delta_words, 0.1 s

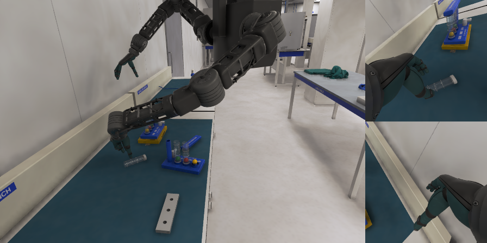R -354 229 1329, 0 100 0, -94 0 -34, 96, tips 15 -12 123, 21 106 124, 4 106 125, -13 107 122. L -277 485 844, 14 98 11, 58 1 -81, 52, tips 15 -13 125, 24 -80 125, 6 -80 125, -10 -40 66. Base. Camera 555, -2 38 92, 100 5 0

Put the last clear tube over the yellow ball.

R right 0 L right 0 close 7t500497500i500503500m500503499r500499500 B500500500
